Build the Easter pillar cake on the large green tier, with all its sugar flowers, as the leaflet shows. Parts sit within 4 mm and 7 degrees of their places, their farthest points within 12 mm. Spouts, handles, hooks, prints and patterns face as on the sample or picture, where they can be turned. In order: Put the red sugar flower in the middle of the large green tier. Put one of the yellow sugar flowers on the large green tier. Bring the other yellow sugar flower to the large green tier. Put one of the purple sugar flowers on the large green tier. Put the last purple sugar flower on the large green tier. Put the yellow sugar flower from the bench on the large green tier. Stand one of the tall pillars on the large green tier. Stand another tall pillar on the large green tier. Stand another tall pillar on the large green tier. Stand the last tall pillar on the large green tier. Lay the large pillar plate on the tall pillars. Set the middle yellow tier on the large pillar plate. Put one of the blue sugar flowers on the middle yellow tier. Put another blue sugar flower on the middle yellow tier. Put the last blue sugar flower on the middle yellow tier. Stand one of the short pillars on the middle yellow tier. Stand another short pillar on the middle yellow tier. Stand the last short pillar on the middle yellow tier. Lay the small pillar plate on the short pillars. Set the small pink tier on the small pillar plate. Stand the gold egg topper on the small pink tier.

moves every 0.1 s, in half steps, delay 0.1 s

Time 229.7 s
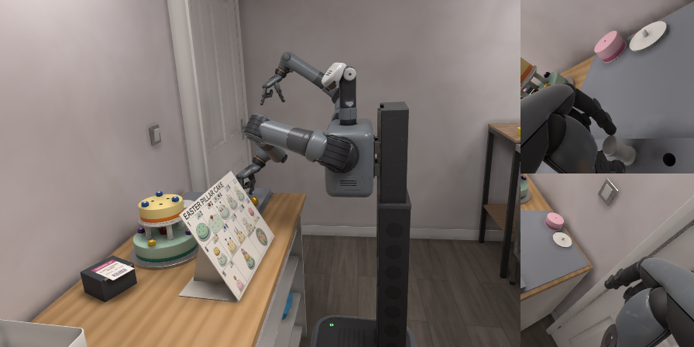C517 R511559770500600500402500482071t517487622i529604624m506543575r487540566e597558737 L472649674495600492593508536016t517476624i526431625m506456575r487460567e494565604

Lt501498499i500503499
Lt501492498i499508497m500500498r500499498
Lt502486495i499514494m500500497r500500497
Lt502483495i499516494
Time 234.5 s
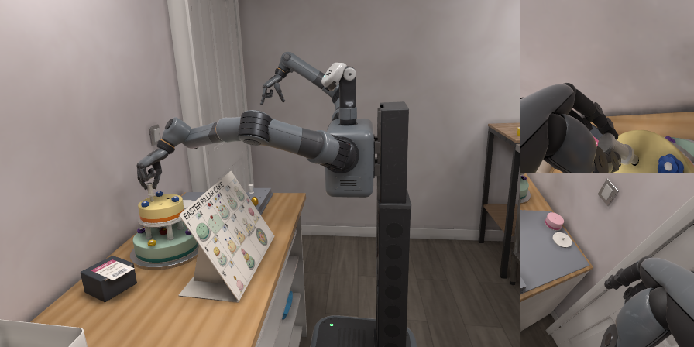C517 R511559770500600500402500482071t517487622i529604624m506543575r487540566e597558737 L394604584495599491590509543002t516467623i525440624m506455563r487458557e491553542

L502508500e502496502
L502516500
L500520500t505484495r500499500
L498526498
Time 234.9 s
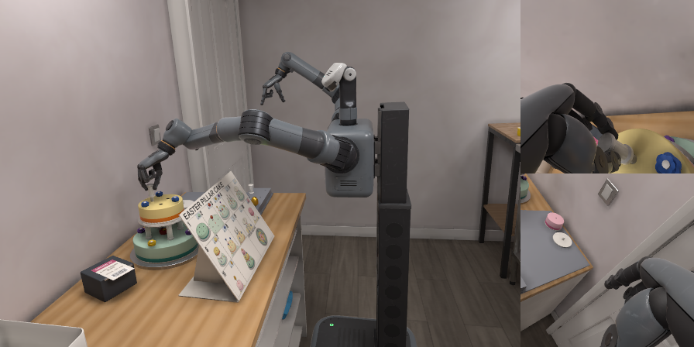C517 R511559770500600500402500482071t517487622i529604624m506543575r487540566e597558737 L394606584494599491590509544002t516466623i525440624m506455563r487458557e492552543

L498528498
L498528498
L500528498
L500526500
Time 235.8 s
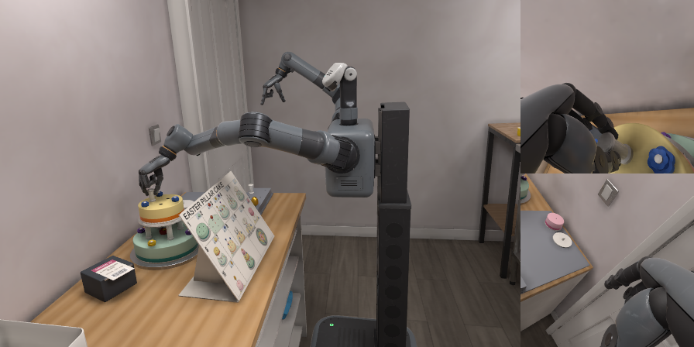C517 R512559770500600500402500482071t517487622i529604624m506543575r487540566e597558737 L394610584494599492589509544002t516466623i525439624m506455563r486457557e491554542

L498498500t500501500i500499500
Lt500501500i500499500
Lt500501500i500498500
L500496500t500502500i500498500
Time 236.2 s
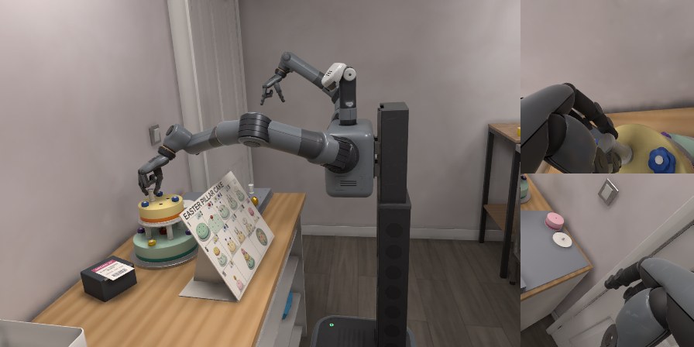C517 R511559770500600500402500482071t517487622i529604624m506543575r487540566e597558737 L394610584495599491590509543005t515468623i525438625m506455563r486457557e491554542

L500482500t501506500i501494500m500500502r500501501
L502462500t501510500i501492500m500501506r500501505
L506448502t501509500i500493500m500500506r500503507e510478502
L516446509t501505500m500500506r500502507e510474504
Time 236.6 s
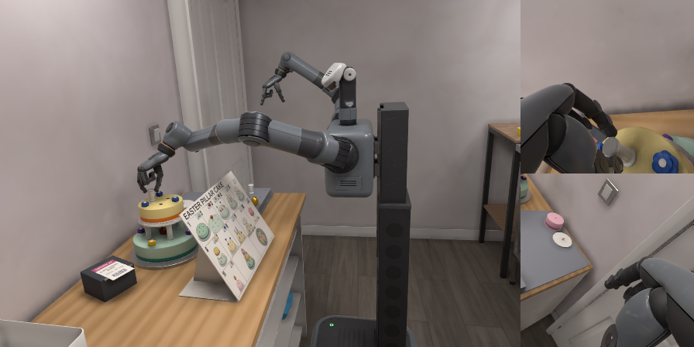C517 R511559770500600500402500482071t517487622i529604624m506543575r487540566e597558737 L394606584495599491590509543013t516474623i525432625m506455565r487458558e491553542

L535468525500496500500i500499500m500500506r500501505
L552498540500490500500r500500503
L568526553500486500500m500501504r500500502
L578544561500484500500m500500502
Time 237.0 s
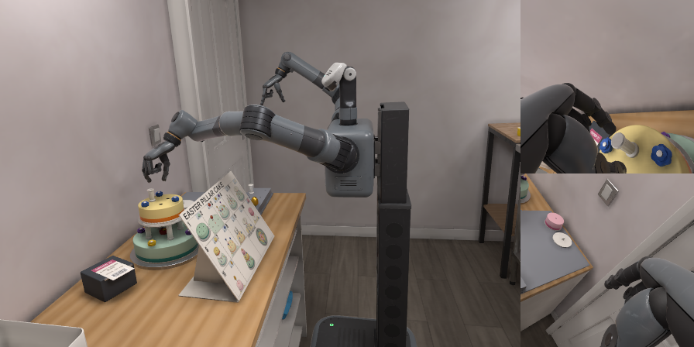C517 R511559770500600500402500482071t517487622i529604624m506543575r487540566e597558737 L401599589495599491588509547020t517479623i526429625m506456573r487460565e493549543

L581554563500484500500e495494522
L583556563500484498500e493494530
L585554566500484498500e489500536
L583554565500484498500e486504541
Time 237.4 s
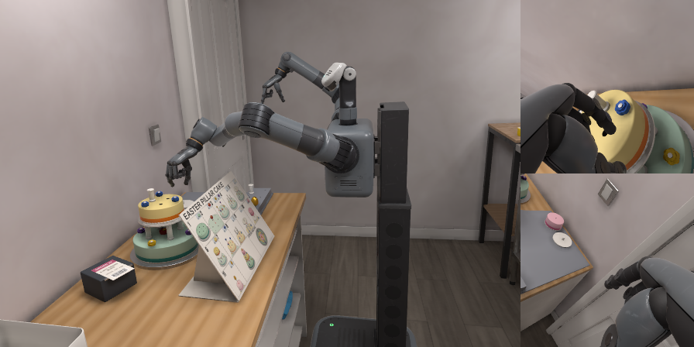C517 R511559770500600500402500482071t517487622i529604624m506543575r487540566e597558737 L419610603496599491582509557020t517479623i526429625m506456575r487460566e493548547

L581556563500486498500e486504547
L581554563500486500500e488506554
L583554563500484500500e488510560
L583554563500484498500e487516564
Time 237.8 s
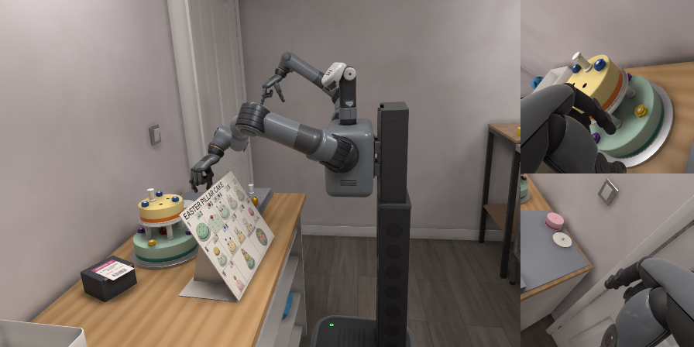C517 R511559770500600500402500482071t517487622i529604624m506543575r487540566e597558737 L437622617497599491575509566020t517479623i526429625m506456575r487460566e490548557

L582552561502486498500e489518566
L576550557502486498500
L562544547500486500500
L549538536500490500500
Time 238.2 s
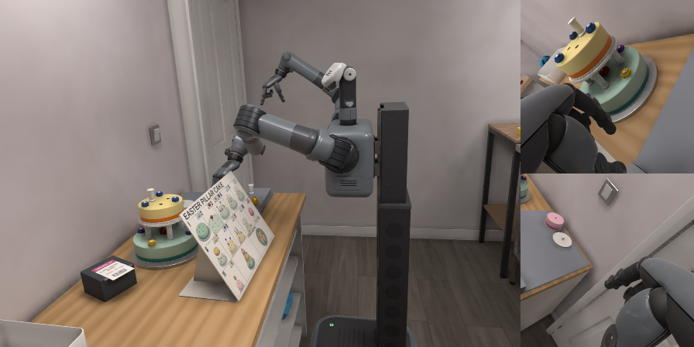C517 R511559770500600500402500482071t517487622i529604624m506543575r487540566e597558737 L455634630498600491567508574020t517479623i526429625m506456575r487460566e487552571

L533534525500494498500
L519530517
L510518506
hold
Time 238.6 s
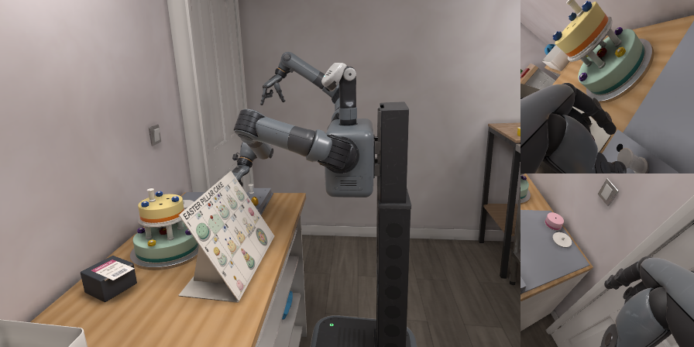C517 R511559770500600500402500482071t517487622i529604624m506543575r487540566e597558737 L463641636499600490563508578020t517479623i526429625m506456575r487460566e487557579

hold
L502520498
L502540498t500498500i500503500
L500542498t500492500i499508500
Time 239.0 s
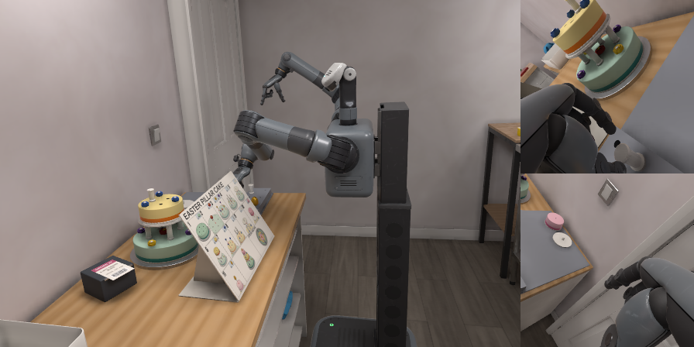C517 R511559770500600500402500482071t517487622i529604624m506543575r487540566e597558737 L463644636499600490563508578020t517479623i526429625m506456575r487460566e486558580

L500530498t500489500i499512500
L500514500t500490500i499511500
Lt500492501i500506500
L502500498t500502500i500502499
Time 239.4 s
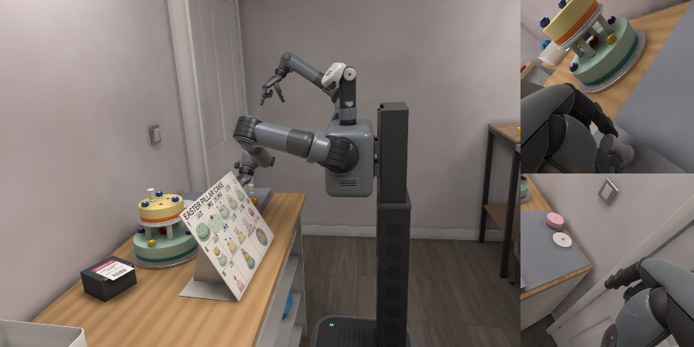C517 R511559770500600500402500482071t517487622i529604624m506543575r487540566e597558737 L463650636499600490563508578006t517470623i525439625m506456575r487460566e485562581

Lt501495498i499508497m500500499r500500499
Lt502489495i499515494m500500497r500500497
Lt502483494i498517493
Lm500500497r500500497
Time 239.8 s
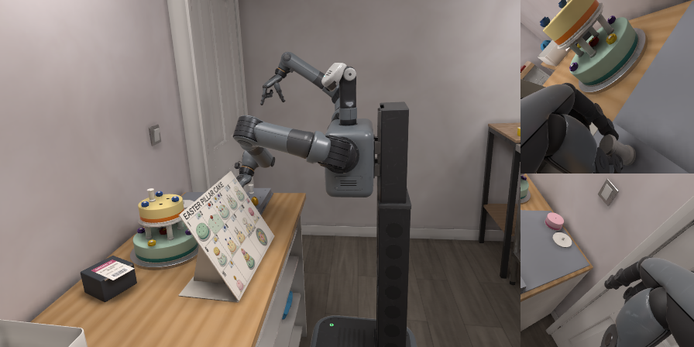C517 R511559770500600500402500482071t517487622i529604624m506543575r487540566e597558737 L463650636499600490563508577004t517470623i525441624m506456574r487460565e485562581

Lt503483495i499516494m500500497r500500497
L500496500m500500497r500500497
L500478500m500500497r500500497e504484498
L500456500m500500497r500500497e508470492
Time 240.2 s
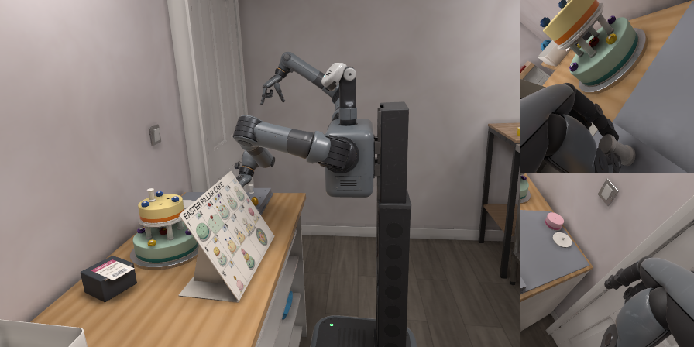C517 R511559770500600500402500482071t517487622i529604624m506543575r487540566e597558737 L463650636499600490563508577003t515468623i525442624m506456570r487460562e485562581

L498434498e511462482
L494418492m500500497r500499498e511458474
L479404475e518444463
L462398458e528430453
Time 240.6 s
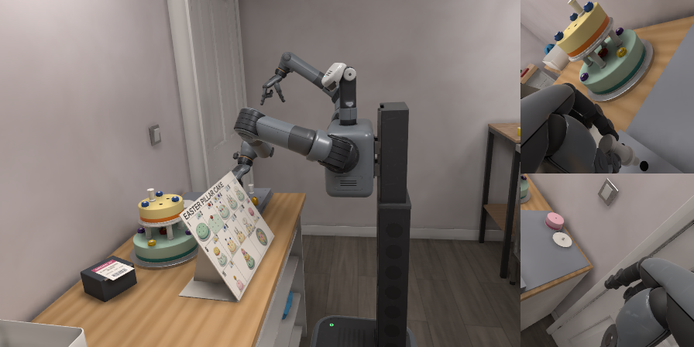C517 R511559770500600499402500482071t517487622i529604624m506543575r487540566e597558737 L463637635499600491563508577003t515468623i525442625m506456567r487460559e487554577

L444406442500498500500m500499498r500499499e526444443
L433420429500496500500e519468435
L423436419500496500500e513484432
L417446415500496500500e511492436
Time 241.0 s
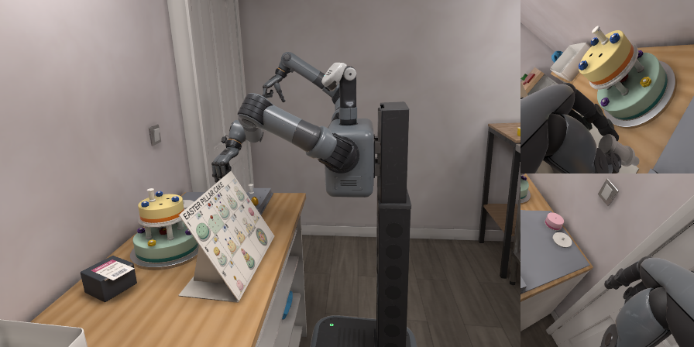C517 R512559770500600499402500482071t517487622i529604624m506543575r487540566e597558737 L452617623499600491562507578003t515468623i525442625m506455564r487458557e492543565

L418452413498496500500e508498444
L419452415498496500500e508502452
L419452415e510502458
L419452415500496502500e507502466
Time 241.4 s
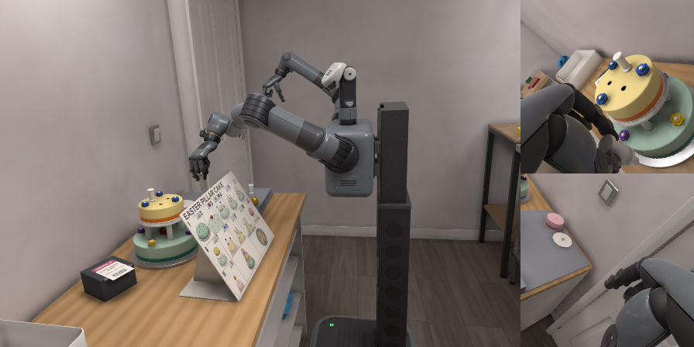C517 R511559770500600500402500482071t517487622i529604624m506543575r487540566e597558737 L434605605500600491560507580003t515468623i525442625m506455564r487458557e494542552

L419452415500496502500t505484495m500500499r500499499e505504476
L421458417500496502500
L433470431
L446486444500498502500
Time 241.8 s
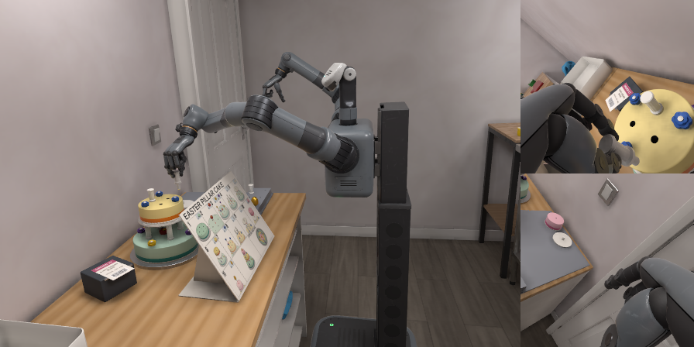C517 R511559770500600500402500482071t517487622i529604624m506543575r487540566e597558737 L416595586500600491557507582004t516468623i525442625m506455563r486457556e495543546

L456504454
L464520462
L477534477
L489538488
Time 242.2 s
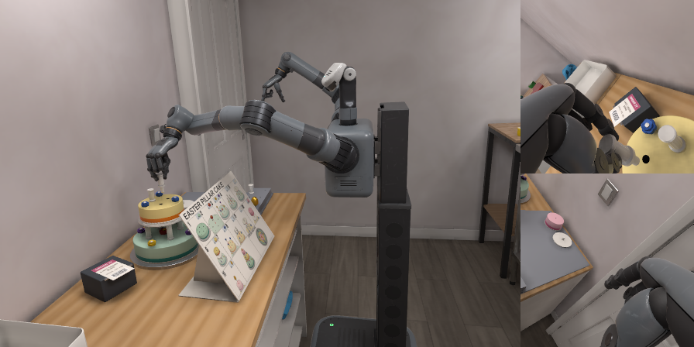C517 R511559770500600500402500482071t517487622i529604624m506543575r487540566e597558737 L405595575500600491557507582004t516469623i525441625m506455563r486457556e494547545

L496524496
L500508500
hold
hold
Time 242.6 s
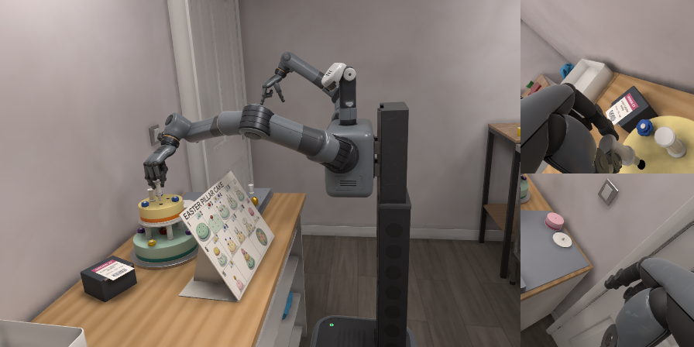C517 R511559770500600500402500482071t517487622i529604624m506543575r487540566e597558737 L404601574500600491557508582004t516469623i525441625m506455563r486457556e493549545

L500506500498500500500
L500514502496500500500
L500514502
L500510500
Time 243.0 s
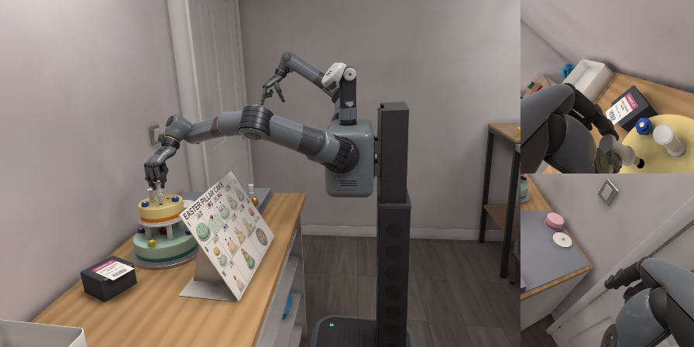C517 R511559770500600500402500482071t517487622i529604624m506543575r487540566e597558737 L404602574500599490557509582004t516469623i525441625m506455563r486457556e492549545

L500508500
L500508500
hold
hold
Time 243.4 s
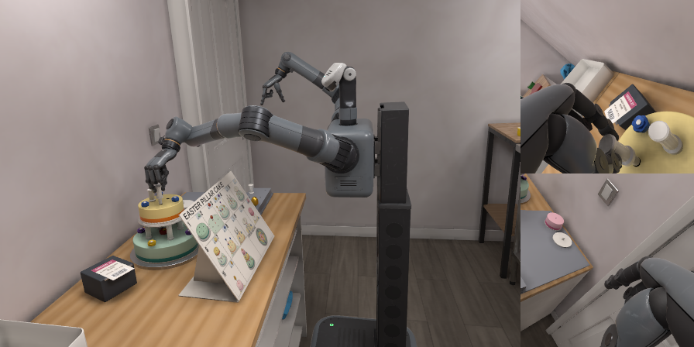C517 R511559770500600500402500482071t517487622i529604624m506543575r487540566e597558737 L404604574500599489557509582004t516469623i525441625m506455563r486457556e492550545

hold
L502508500
L502516500
L500522498
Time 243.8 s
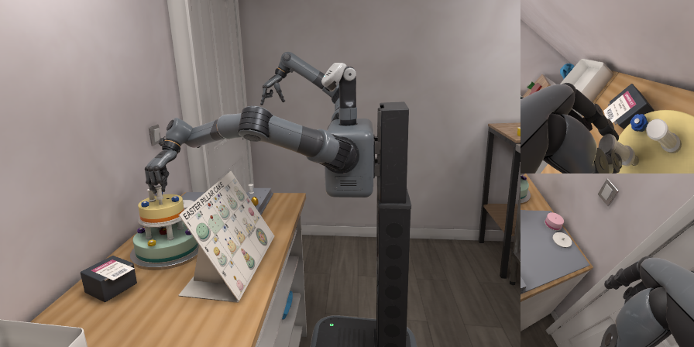C517 R511559770500600500402500482071t517487622i529604624m506543575r487540566e597558737 L404605574499599489557509582004t516468623i525441625m506455563r486457556e492550545

L500526498
L500528498
L498528498
L498528500
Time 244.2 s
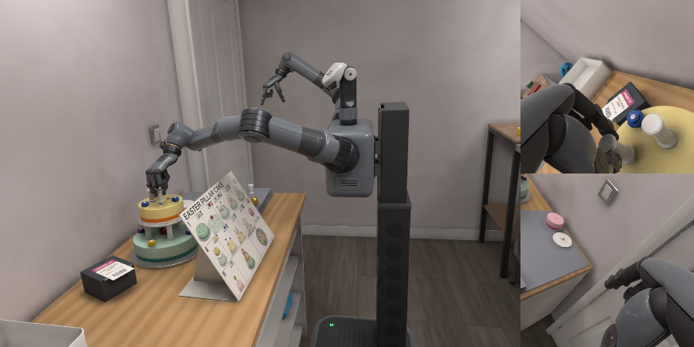C517 R512559770500600500402500482071t517487622i529604624m506543575r487540566e597558737 L404609574499599489556509582003t516468623i525441625m506455563r486457556e491551545

L500526500
L500520500
hold
hold
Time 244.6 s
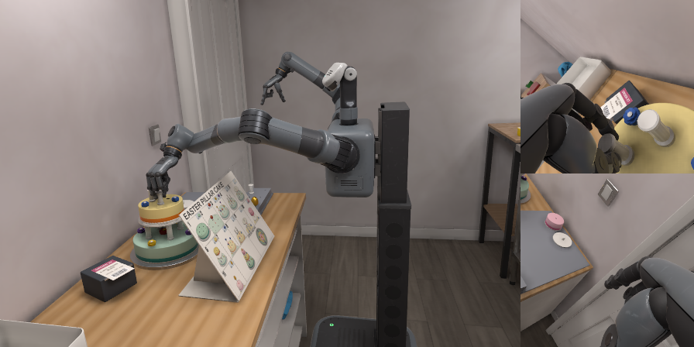C517 R512559770500600500402500482071t517487622i529604624m506543575r487540566e597558737 L404610574498599489556510582003t516468623i525441625m506455563r486457556e491552545

L500508500t504488497i499513495
L500498500t502496499i500505499
Lt500501500i500499500
L500500500t500501500i500499500
Lt500501500i500498500
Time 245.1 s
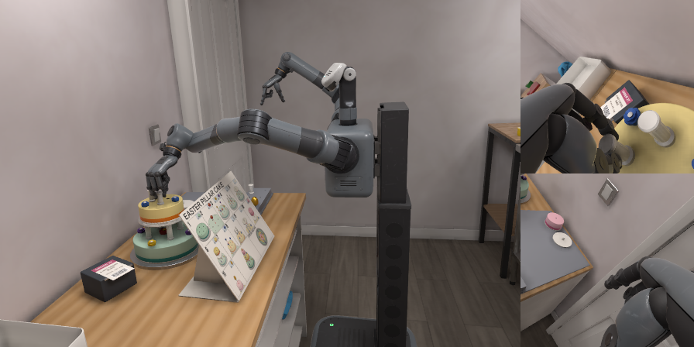C517 R511559770500600500402500482071t517487622i529604624m506543575r487540566e597558737 L404610574500599489556509582005t516469623i525440625m506455563r486457556e491552544

L500496500t500502500i500498500
L500480500t501506500i501493500m500501502r500501502
L500462500t501509500i501490499m500501506r500501505
L506454508t501508500i501491499r500503507
